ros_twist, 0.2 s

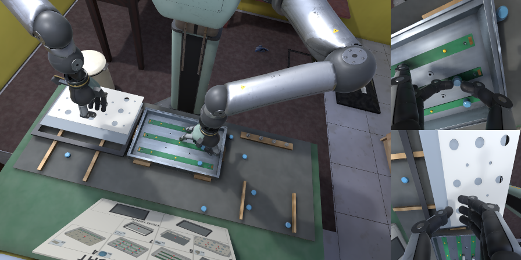R 450 -242 947, 1 0 -100, -100 0 -1, 10, tips 0 -15 145, 23 13 146, 0 13 146, -23 13 146. L 454 149 866, 0 0 -100, 43 90 0, 11, tips 0 17 129, 23 -91 139, 0 -12 131, -23 -84 142. Base. Camera 791 114 1608, -48 -1 -88, -21 97 11

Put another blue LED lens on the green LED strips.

right_twist: {linear: {x: 0.000, y: 0.000, z: 0.000}, angular: {x: 0.00, y: 0.00, z: 0.00}}
right_gripper: {position: 0.010}
right_thumb: {thumb_x: 0.000, thumb_y: 0.000, thumb_z: 0.000}
right_index: {index_x: 0.000, index_y: 0.000, index_z: 0.000}
right_middle: {middle_x: 0.000, middle_y: 0.000, middle_z: 0.000}
right_ring: {ring_x: 0.000, ring_y: 0.000, ring_z: 0.000}
left_twist: {linear: {x: 0.000, y: 0.000, z: 0.000}, angular: {x: 0.00, y: 0.00, z: 0.00}}
left_gripper: {position: 0.000}
left_thumb: {thumb_x: 0.000, thumb_y: 0.000, thumb_z: 0.000}
left_index: {index_x: 0.000, index_y: -0.004, index_z: -0.005}
left_middle: {middle_x: 0.000, middle_y: 0.000, middle_z: 0.000}
left_ring: {ring_x: 0.000, ring_y: 0.000, ring_z: 0.000}
cmd_vel: {linear: {x: 0.000, y: 0.000}, angular: {z: 0.00}}
